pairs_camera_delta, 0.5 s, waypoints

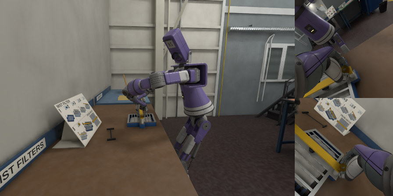R -66 84 1430, 1 98 20, -96 6 -26, 24, tips 14 28 124, 24 66 125, 6 67 125, -10 43 56. L -44 135 1166, 0 98 20, -99 3 -15, 23, tips 16 -28 124, 24 -66 125, 6 -66 125, -11 -43 55. Base. Camera 465, 0 -98 -19

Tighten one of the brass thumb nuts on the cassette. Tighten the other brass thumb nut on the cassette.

R: position x=-1 y=+1 z=-1 rotation rx=+0.7 ry=+43.9 rz=+8.7 grip=-16 thumb thumb_x=+6 thumb_y=+30 thumb_z=-11 index index_x=-2 index_y=-15 index_z=-5 middle middle_x=+0 middle_y=-12 middle_z=-5 ring ring_x=+0 ring_y=+0 ring_z=+0 | L: position x=+0 y=+0 z=+1 rotation rx=-0.5 ry=+43.5 rz=+8.6 grip=-15 thumb thumb_x=-1 thumb_y=-24 thumb_z=-9 index index_x=-2 index_y=+14 index_z=-4 middle middle_x=+1 middle_y=+13 middle_z=-5 ring ring_x=+0 ring_y=+0 ring_z=+0 | base forward=+0 left=+0 turn_left=+0.0
